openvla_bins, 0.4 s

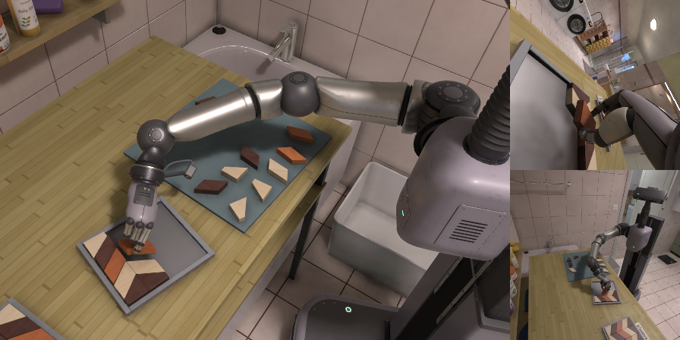R -222 138 884, -35 82 45, 14 52 -84, 15, tips 13 19 104, 12 56 105, 6 38 52, -9 36 47. Base. Camera 1618, 8 -66 -75

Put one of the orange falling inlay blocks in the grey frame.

127 137 137 128 127 126 2 128 128 128 128 128 128 128 128 128 128 128 128 128 128 128
